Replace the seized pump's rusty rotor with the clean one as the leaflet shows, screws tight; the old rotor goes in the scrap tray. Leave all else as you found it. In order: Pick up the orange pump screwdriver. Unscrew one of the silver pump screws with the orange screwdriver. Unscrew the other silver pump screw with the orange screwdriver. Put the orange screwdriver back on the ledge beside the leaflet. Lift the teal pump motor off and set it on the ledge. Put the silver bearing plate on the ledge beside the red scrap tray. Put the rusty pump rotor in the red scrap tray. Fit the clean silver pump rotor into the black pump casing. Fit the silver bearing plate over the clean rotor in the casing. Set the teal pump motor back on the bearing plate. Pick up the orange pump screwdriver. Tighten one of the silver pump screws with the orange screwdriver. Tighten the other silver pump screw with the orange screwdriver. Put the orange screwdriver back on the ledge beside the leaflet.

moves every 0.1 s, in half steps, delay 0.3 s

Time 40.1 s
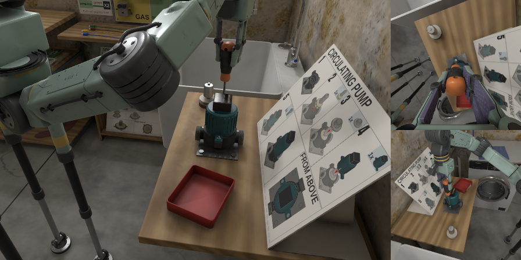C537 R521570421500600500597500477031e480551352

R501504498500378500500e500502497
R500504500500378500500e498500499
R502504501500376500500e498500499
R503504500500382500500e500502500
R503504500500424500500
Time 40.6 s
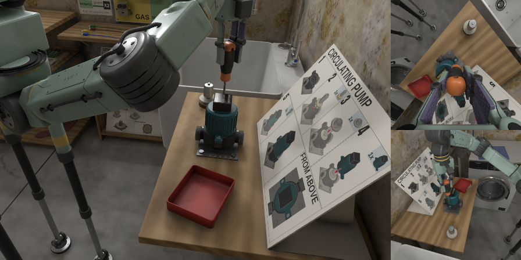C537 R521570421500600500559500581031e480551352

hold
hold
hold
R500498500
R500490500501506498500e491484498
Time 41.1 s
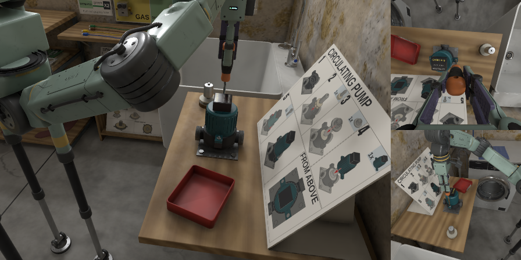C537 R521570421499600500507500600031e480551353

R500490500501546498500e482470496
R497494500500592497500
R497498500500616500500
R500498500500620500500
R502498501500620500500e482472501
R502500501500620500500e492486501
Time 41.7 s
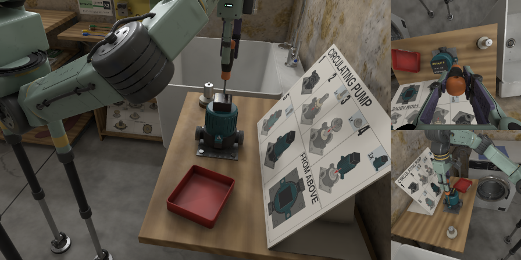C537 R521569421500600500558500582031e476544352

R502500501500620500500e502502501
R503500500500620500500e500502500
R502500501500620500500e500500500
R500500500500622500500e501502498
R500500500500622500500e498498499
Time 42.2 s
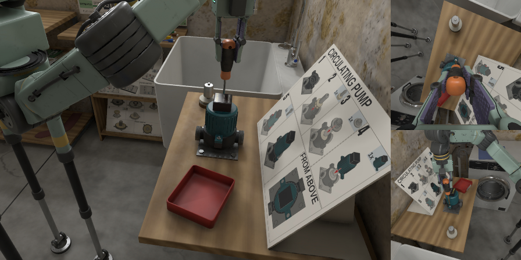C537 R521569421500600500599500488031e474541352

R501500498500622500500e500502500
R501498498500622500500e496496499
R501498498500620500500e500500500
R501500498498622499500e503504500
R500500500498620499500e500500500
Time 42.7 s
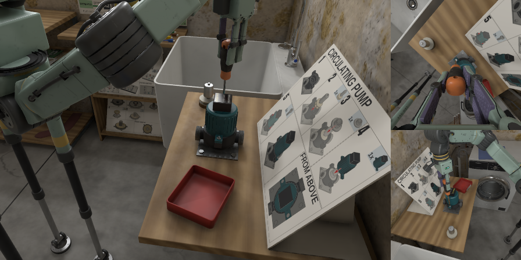C537 R521569421500600500536500407031e473541352

R500500500500620500500e500502500
R498498499500624500500e498498499
R500500497500622500500e498500499
R498500499500620500500e498498499
R498500499500620500500e496496499
